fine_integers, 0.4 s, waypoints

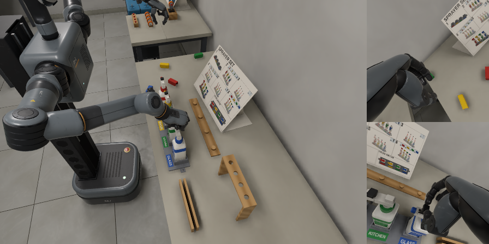R 531 -274 985, -3 14 -99, 100 0 -3, 5, tips 17 30 107, 25 58 109, 6 45 64, -14 43 56. L 474 469 1084, -1 1 -100, -100 0 1, 28, tips 17 -24 123, 26 -69 124, 6 -69 124, -13 -40 67. Base. Camera 505 -873 1720, 5 64 -76, 100 -8 0
53068,-27372,98504,-21329,-21358,-1224,489,1716,2999,10744,2494,5807,10916,560,4469,6381,-1356,4283,5639,47359,46925,108375,22242,-22143,-201,2809,1732,-2441,12322,2557,-6940,12443,560,-6861,12412,-1309,-4010,6687,0,0,0

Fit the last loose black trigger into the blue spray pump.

52992,-27221,96793,-21309,-21363,-1429,0,1836,3560,10515,2519,5266,10615,560,4477,6382,-1345,4287,5631,47397,46941,108341,22245,-22142,-207,2852,1725,-2450,12322,2538,-6960,12500,560,-6865,12408,-1326,-4008,6697,6,-1,1
